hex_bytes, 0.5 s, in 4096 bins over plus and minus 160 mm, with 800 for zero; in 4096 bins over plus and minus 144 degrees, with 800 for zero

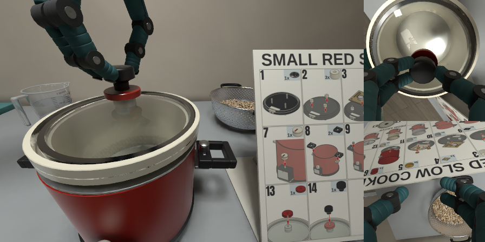R 350 -28 263, 0 100 0, -100 0 4, 40, tips 0 -29 146, 12 28 147, -12 28 146. L -75 22 178, 0 100 -1, 48 1 88, 24, tips 0 20 144, 12 -20 146, -12 -21 146. Base. Head -4 29. Camera 274, 0 48 88, 100 0 0

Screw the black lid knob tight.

800800800800800800AE08008008008008008008008008007F380A8037FE8029FAED9800800800800800800800800800800800800800800
